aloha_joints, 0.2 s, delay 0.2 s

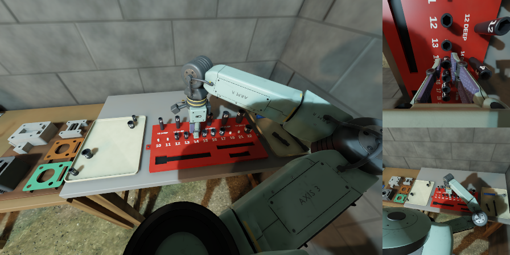R joints 78 105 -74 123 -69 95 -40, 593 -88 48, 0 0 -100, 100 -2 0, 19. Torso joints 580. Base. Camera 234 -12 460, 68 -11 -73, -16 -99 0
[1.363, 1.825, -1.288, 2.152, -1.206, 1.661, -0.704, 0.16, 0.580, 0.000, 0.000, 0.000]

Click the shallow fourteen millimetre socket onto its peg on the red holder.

[1.362, 1.824, -1.291, 2.153, -1.207, 1.660, -0.703, 0.00, 0.580, 0.000, 0.000, 0.000]
